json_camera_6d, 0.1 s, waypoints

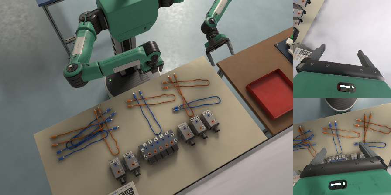R 24 -131 1241, 0 42 91, 89 -42 19, 110. L 402 -207 1190, 28 93 -26, 63 -38 -68, 110. Base. Camera 1389, -1 -42 -91
{"right": {"position": [0.024, -0.131, 1.241], "rotation": [-0.462, -0.804, 0.374, 0.887, -0.421, 0.192], "gripper": 0.110}, "left": {"position": [0.402, -0.207, 1.190], "rotation": [0.728, -0.024, 0.686, 0.628, -0.378, -0.680], "gripper": 0.110}, "base": [0.000, 0.000, 0.000]}

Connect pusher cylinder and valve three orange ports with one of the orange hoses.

{"right": {"position": [0.025, -0.132, 1.241], "rotation": [-0.462, -0.803, 0.375, 0.887, -0.421, 0.191], "gripper": 0.110}, "left": {"position": [0.337, -0.216, 1.169], "rotation": [0.958, 0.141, 0.249, 0.286, -0.453, -0.845], "gripper": 0.110}, "base": [-0.001, 0.001, 0.001]}
